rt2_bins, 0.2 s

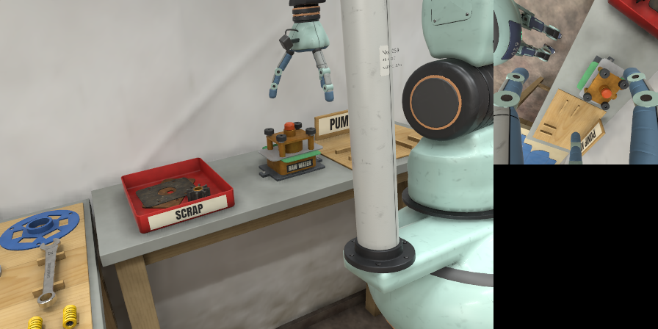R 320 44 226, -1 0 -100, 100 -2 -1, 142, tips 0 -82 147, 71 41 147, -71 41 146. Base. Camera -411 515 408, 86 -35 -38, -41 -91 -9

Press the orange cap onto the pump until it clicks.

1 128 128 128 128 128 128 0 128 128 128 128 128 128 128 128 128 128 128 128
